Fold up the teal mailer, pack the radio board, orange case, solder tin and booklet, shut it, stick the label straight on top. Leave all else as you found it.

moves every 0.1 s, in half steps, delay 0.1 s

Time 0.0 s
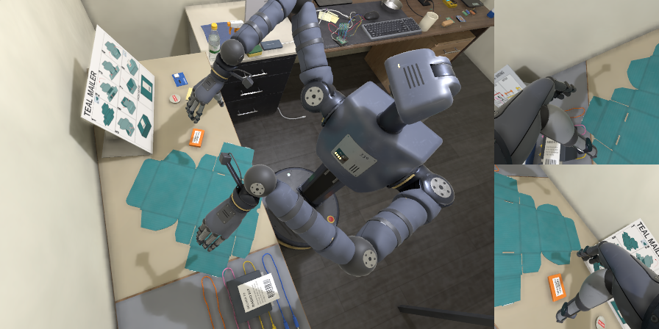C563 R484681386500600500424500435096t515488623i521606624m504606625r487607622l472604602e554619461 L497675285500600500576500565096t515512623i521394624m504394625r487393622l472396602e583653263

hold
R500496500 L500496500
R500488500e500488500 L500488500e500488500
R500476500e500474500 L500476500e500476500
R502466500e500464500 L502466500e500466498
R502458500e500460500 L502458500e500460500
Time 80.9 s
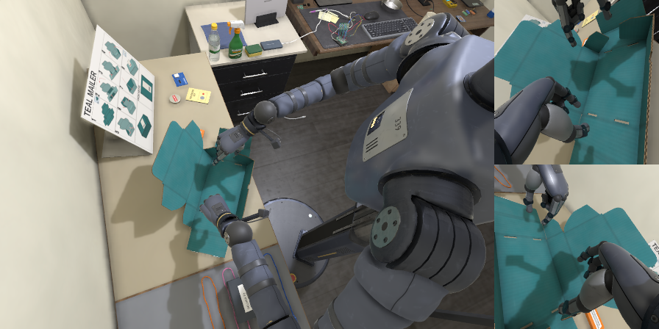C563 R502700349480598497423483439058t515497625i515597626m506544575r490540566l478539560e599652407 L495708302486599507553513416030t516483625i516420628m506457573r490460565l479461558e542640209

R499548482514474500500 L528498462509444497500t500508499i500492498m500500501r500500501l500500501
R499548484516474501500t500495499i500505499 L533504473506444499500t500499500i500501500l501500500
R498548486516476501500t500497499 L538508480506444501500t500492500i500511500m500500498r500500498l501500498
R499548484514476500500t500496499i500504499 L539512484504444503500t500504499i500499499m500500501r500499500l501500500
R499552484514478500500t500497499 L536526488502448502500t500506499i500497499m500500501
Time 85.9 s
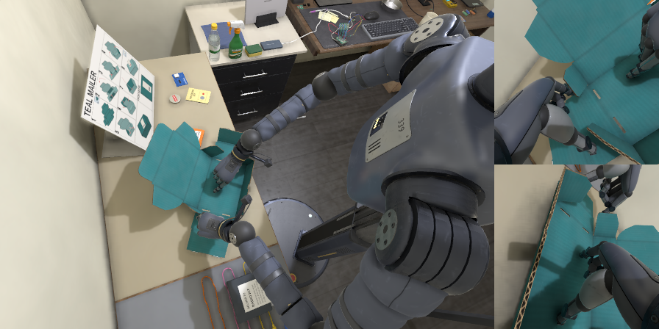C563 R501730342476596513451500413074t514486622i515607623m506544575r490540566l478539560e582652399 L494723299502600507596500474064t515508624i518402626m506457575r490460566l479461559e559655223

Rt508521505 L516524567485484504500i501497499
Ri505490504 L513518571492492501500i501495499
L511510569t500502499i500491497
L509504560t505503500i500490497
Rt508520505i505490504 L503502533t505505499i500491497
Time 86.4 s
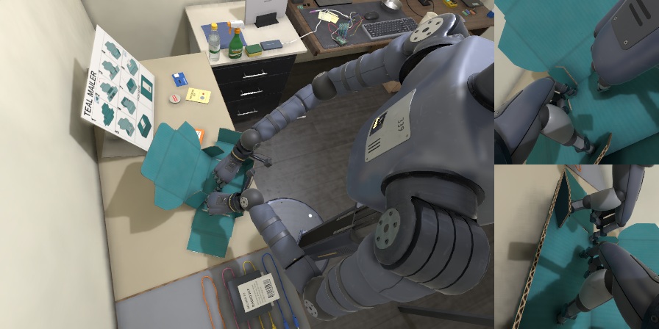C563 R501730342476596513451500413074t514486622i515607623m506544575r490540566l478539560e582651399 L498727315500600500598500481064t513507624i518400626m506457575r490460566l479461559e562662240

L494502489i499492497
L485500453t503503499
L480496432i498497498e495484441
Ri504489504 L481494428t499496501i498501500e494480436
L482492434500502500500t498484503i498513503m500500498r500500498l500500499e495478441
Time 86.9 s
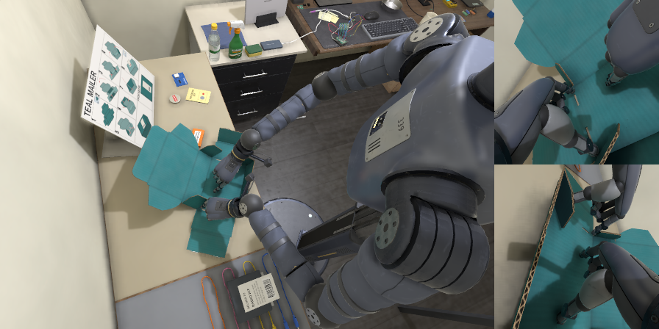C563 R501730342476596513451499413074t514486622i516607623m506544575r490540566l478539560e582652399 L496726306500600500598500481071t517512623i517396624m506457575r490460566l479461559e562661236

L489494444500506500500t499471503i500524504m500500497r500500497l500500497e495476444
L493496454500514502500t499499500i500499500m500500501r500501500l500500501e491472444
Rt508521505 L498496459502520502500t499506498i499492497m500500501r500500501l500500501
L500496464502522502500i499487497r500500502
Ri504489504 L500498464500524502500t500501499i500498498
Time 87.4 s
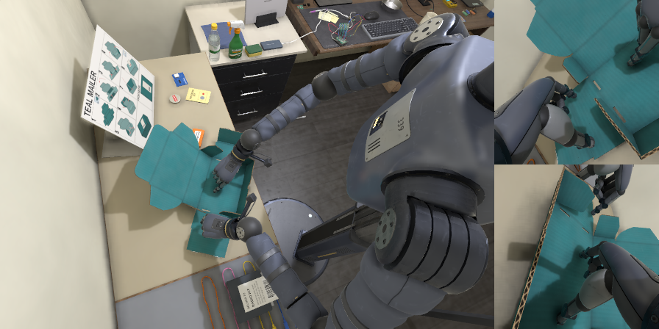C563 R501730342476596513451499413074t514486622i516606624m506544575r490540566l478539560e582651399 L495724292498600501595502469055t515501625i515405626m506457574r490460566l478461559e560653220

L499500465500524502500t500499500i500501500
L495500465502524502500t500488501i500511501m500500499r500500499l501500499
L493500468499524504500t500496500i500505500m500500501r499500500l501500500
L491504470497524506500t500492501i500508501m500500499r500500499
L488506472497524506500t500503499i500497499m500500501r500500501l500500501
